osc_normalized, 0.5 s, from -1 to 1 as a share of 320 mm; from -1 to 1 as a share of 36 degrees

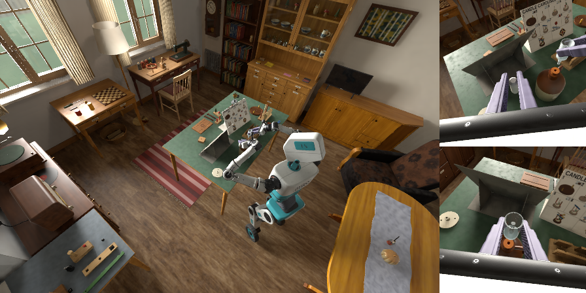R 595 22 353, 61 44 -65, 59 -81 0, 35. L 495 201 412, 78 -7 -62, -9 -100 0, 19. Base. Camera -321 932 1589, 55 -35 -76, -48 -88 6

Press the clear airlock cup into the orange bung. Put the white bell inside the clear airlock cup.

[0.000, 0.002, -0.056, 0.000, 0.000, 0.000, 0.98, 0.000, 0.000, 0.000, 0.000, 0.000, 0.000, 1.00, 0.000, 0.000, 0.000]
